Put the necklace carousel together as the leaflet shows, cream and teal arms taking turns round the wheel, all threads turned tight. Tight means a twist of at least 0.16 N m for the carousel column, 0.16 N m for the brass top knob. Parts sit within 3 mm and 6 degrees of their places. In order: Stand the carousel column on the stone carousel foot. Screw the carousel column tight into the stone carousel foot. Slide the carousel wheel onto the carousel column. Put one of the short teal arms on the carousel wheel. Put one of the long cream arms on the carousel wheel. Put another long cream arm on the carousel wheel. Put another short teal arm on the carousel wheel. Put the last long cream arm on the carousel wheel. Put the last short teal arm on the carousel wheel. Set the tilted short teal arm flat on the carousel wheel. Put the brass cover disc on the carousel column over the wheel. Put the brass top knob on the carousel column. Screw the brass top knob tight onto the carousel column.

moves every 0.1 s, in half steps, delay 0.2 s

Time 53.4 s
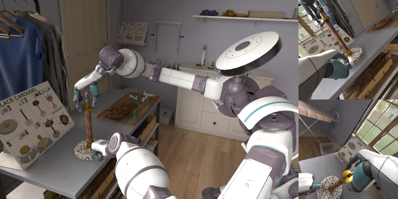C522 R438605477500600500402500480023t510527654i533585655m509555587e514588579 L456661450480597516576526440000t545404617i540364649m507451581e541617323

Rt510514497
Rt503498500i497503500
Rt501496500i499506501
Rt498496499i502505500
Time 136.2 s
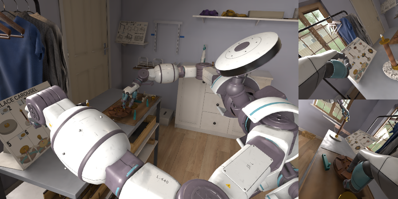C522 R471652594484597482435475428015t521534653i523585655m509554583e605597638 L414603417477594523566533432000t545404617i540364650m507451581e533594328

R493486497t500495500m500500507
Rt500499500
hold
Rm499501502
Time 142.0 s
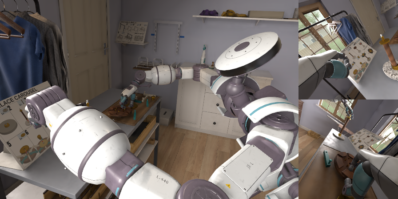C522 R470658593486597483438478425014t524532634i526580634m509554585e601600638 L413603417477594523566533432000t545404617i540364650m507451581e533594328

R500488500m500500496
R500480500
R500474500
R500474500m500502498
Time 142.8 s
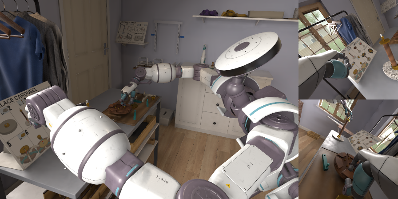C522 R470651593486598483438478425015t524532635i526580635m509556578e602599638 L413603417477594523566533432000t545404617i540364650m507451581e533594328

hold
hold
hold
hold
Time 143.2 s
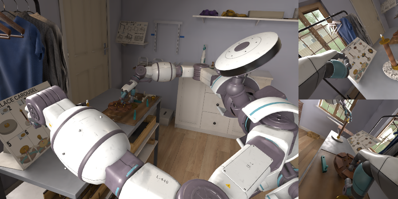C522 R470649593486598483438478425015t524532635i526580635m509556578e602598638 L413603417477594523566533432000t545404617i540364650m507451581e533594328

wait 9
R498488486
R495476470498502500500
R492464451
R490456441500504500500t503520490
R488446429500506500500
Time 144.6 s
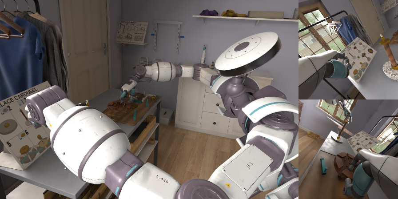C522 R469647589486597482437477426015t524532635i526580635m509556578e601599638 L413603418477594523566533432000t545404617i540364650m507451581e533594328

R486438419500506500500
R485432409500504500500e458494493
R482430408500504500500e452494490
R482428406498506500500
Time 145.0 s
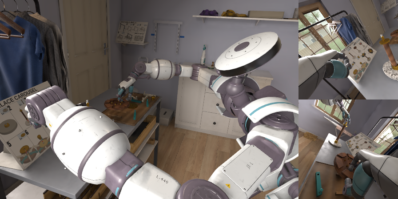C522 R466636575486598483434478428015t524532635i526580635m509556578e594599637 L413603417477594523566533432000t545404617i540364650m507451581e533594328

R484432405498506500500
R484430405498506500500
R484430407500506500500
R484428405500506500500
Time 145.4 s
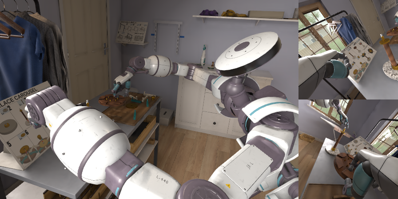C522 R463622556486598484432479430015t524532635i526580635m509556578e583598634 L413603417477594523566533432000t545404617i540364650m507451581e533594328

R484428407500506502500e428480472
R484432405498506500500
R484432405498506500500
R484436403500504500500
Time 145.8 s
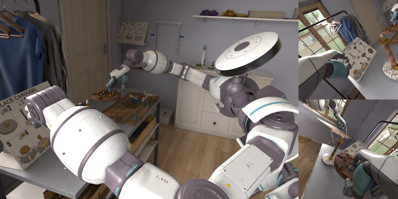C522 R459608537485598485428479433015t524532635i526580635m509556578e567595628 L413603417477594523566533432000t545404617i540364650m507451581e533594328

R484436403500504502500e416468449
R483440399500506500500e420466449
R483444399498506500500t504520490i503483493e421462442
R483456399498506500500
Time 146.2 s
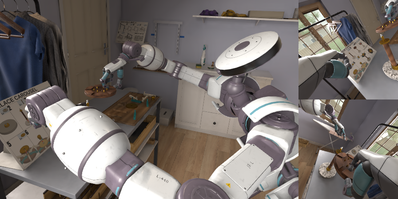C522 R455595517486598486426480436015t524532635i526580635m509556578e550590618 L413603417477594523566533432000t545404617i540364650m507451581e533594328

R482466406498506502500
R486484415500504502500
R488496429500504502500t502517492i504481490
R491506447
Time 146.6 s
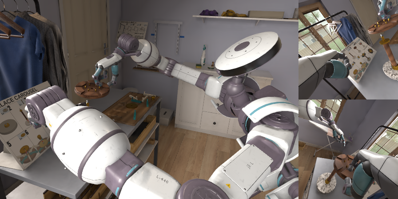C522 R452587497485598486423480439014t526535633i525581637m509556578e536585607 L413603417477594523566533432000t545404617i540364650m507451581e533594328

R494512463e480496479
R497520480498502500500e492498491
R499522494e500506500
R500514502
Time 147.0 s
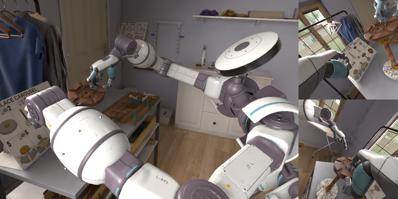C522 R450588487485598487422480440013t526535632i527581638m509556578e531584602 L413603417477594523566533432000t545404617i540364650m507451581e533594328

Rt501516494i503480488
hold
hold
R502500498498500498500
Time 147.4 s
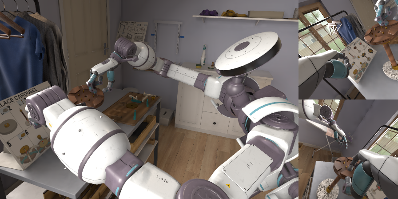C522 R450591487485598486422480441013t526535632i527581638m509556578e532585602 L413603418477594523566533432000t545404617i540364650m507451581e533594328

R504500499493500497500
R506502499491500497500
R506504501487500496500
R504506501485500494500
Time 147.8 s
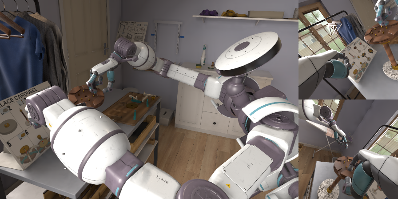C522 R450591487487598484421480442013t526535633i527581637m509556578e532586603 L413603417477594524566533432000t545404617i540364650m507451581e533594328

R503510504483500493500
R501514504481498493500
R499514504478500492500
R497514505478500492500
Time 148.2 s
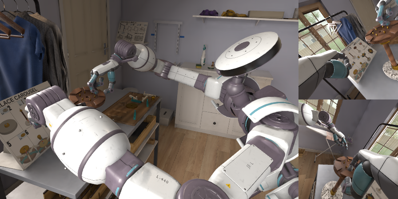C522 R451593486491596474420477444013t526535633i527581637m509556578e534591606 L413603417477594524566533432000t545404617i540364650m507451581e533594328

R499514504481500493500t500516494i503480488
R499514504483500495500
R499510504485500494500
hold
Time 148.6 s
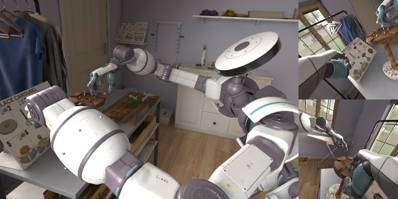C522 R451596487496592461419474447014t526535633i526581637m509556578e537597608 L413603417477594523566533432000t545404617i540364650m507451581e533594328

R500502500496500499500
hold
hold
hold
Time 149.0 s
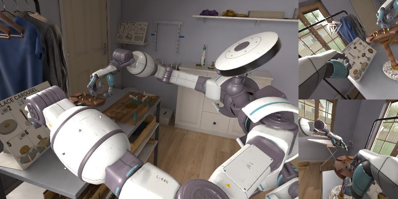C522 R451597487498590456419473449014t526534634i526581637m509556578e538599609 L413603417477594523566533432000t545404617i540364650m507451581e533594328

R500498498500500498500
R499496496501500494500
R499496496503500491500
R499500496505500491500
R500504498503500493500e493488493
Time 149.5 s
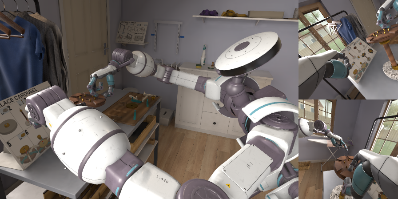C522 R451596486501590457418476448014t526534634i526581637m509556578e537598608 L413603417477594523566533432000t545404617i540364650m507451581e533594328

R500508498501500496500
R500508500
R500510500
R500510502
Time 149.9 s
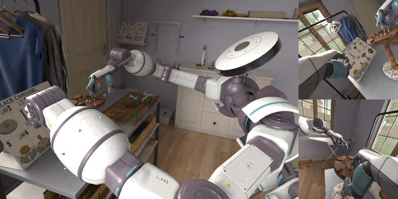C522 R451598486505591458417480448014t526534634i526580637m509556578e536597607 L413603417477594523566533432000t545404617i540364650m507451581e533594328

R500512502
R500514500
R500514500
R500514500
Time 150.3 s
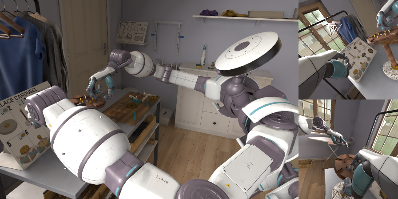C522 R451600486504591458417480448014t526533635i526579635m509556578e536598607 L413603417477594523566533432000t545404617i540364650m507451581e533594328

R500512502
R502512502
R500498500
R500494502
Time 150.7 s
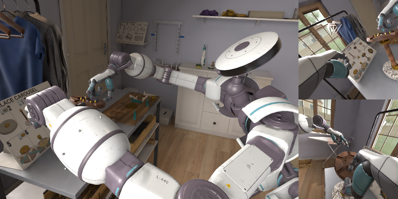C522 R451603486504591458417480448013t525534634i527579635m509556578e536599607 L413603417477594524566533432000t545404617i540364650m507451581e533594328

hold
hold
hold
hold
